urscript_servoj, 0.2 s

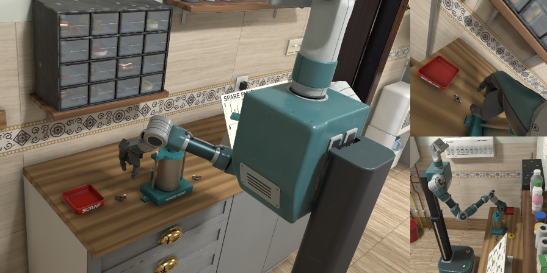R joints 30 9 -44 91 1 -79 44, 573 25 960, 1 -1 -100, 100 0 1, 20, tips 15 22 125, 15 72 126, 6 43 74, -10 40 66, -21 39 59. Torso joints 869. Base. Camera -349 691 1721, 60 -65 -47, -66 -73 15
servoj([0.5214, 0.1614, -0.7750, 1.5895, 0.0123, -1.3836, 0.7738])
rq_move(201)
set_thumb([0.015, 0.022, 0.125])
set_index([0.015, 0.072, 0.126])
set_middle([0.006, 0.043, 0.074])
set_ring([-0.010, 0.040, 0.066])
set_little([-0.021, 0.039, 0.059])
set_torso([0.869])
set_base([0.000, 0.000, 0.0000])

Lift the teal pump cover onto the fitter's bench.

servoj([0.5642, 0.1944, -0.7745, 1.6679, 0.0685, -1.4738, 0.7704])
set_index([0.015, 0.071, 0.126])
set_little([-0.022, 0.039, 0.059])
set_base([0.000, 0.000, 0.0004])
